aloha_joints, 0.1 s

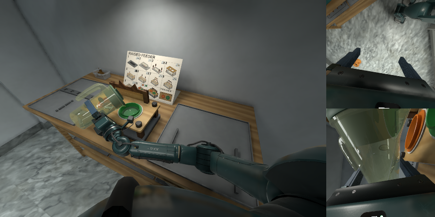R joints 39 2 -71 82 -69 -42 -8, 546 154 192, 85 46 24, 35 -17 -92, 94. L joints 105 104 -77 131 106 -112 130, 243 414 273, 1 0 -100, -98 -18 -1, 110. Torso joints 397. Base. Head -15 42. Camera 110 -22 532, 72 -20 -67, -26 -96 0
[1.830, 1.819, -1.349, 2.294, 1.844, -1.957, 2.270, 1.00, 0.686, 0.028, -1.247, 1.428, -1.210, -0.727, -0.144, 0.85, 0.397, 0.000, 0.000, 0.000, -0.265, 0.732]

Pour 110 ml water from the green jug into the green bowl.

[1.830, 1.820, -1.349, 2.295, 1.844, -1.958, 2.270, 1.00, 0.686, 0.028, -1.246, 1.429, -1.212, -0.727, -0.143, 0.76, 0.397, 0.000, 0.000, 0.000, -0.268, 0.732]
